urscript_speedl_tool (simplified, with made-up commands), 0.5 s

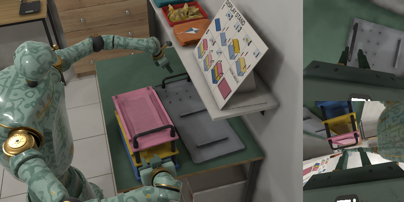R -67 920 704, -28 43 86, -95 0 -31, 35. L 28 1108 1476, 44 88 15, 31 0 -95, 28. Base. Camera 1237, -5 67 74, 100 7 0

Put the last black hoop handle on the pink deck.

right: speedl(in_tool([0.000, 0.000, 0.000, 0.00, 0.00, 0.00]), a=5)
right: rq_move(175)
left: speedl(in_tool([0.002, -0.004, 0.008, 0.00, 0.00, 0.00]), a=5)
left: rq_move(191)
set_base([0.000, 0.000, 0.000])
